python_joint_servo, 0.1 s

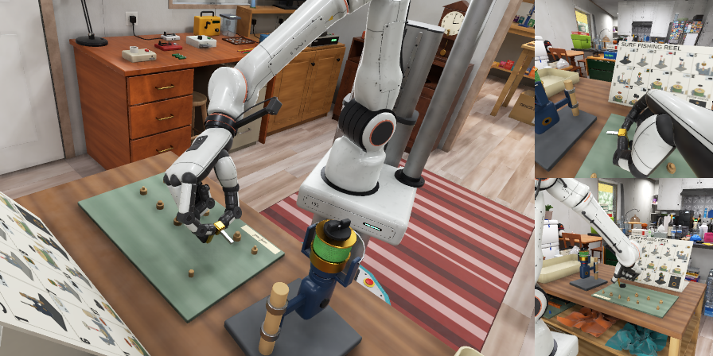R joints 38 3 129 68 47 -86, 571 -148 71, 24 48 -84, 95 -30 10, 4, tips 24 48 154, 26 81 157, 9 65 89, -14 61 79, -31 59 72. Torso joints 440. Base. Camera 1015 96 520, -79 -30 -53, -43 89 15
arm.servo_j([0.668, 0.060, 2.257, 1.179, 0.813, -1.500])
arm.gripper.move(0.004)
arm.move_thumb(0.024, 0.048, 0.154)
arm.move_index(0.026, 0.081, 0.157)
arm.move_middle(0.009, 0.065, 0.089)
arm.move_ring(-0.014, 0.061, 0.079)
arm.move_little(-0.031, 0.059, 0.072)
torso.move(0.440)
base.move(0.000, 0.000, 0.000)

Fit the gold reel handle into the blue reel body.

arm.servo_j([0.586, 0.005, 2.390, 1.422, 0.780, -1.523])
arm.gripper.move(0.000)
arm.move_thumb(0.026, 0.058, 0.150)
arm.move_index(0.028, 0.072, 0.152)
arm.move_ring(-0.015, 0.061, 0.079)
arm.move_little(-0.030, 0.059, 0.072)
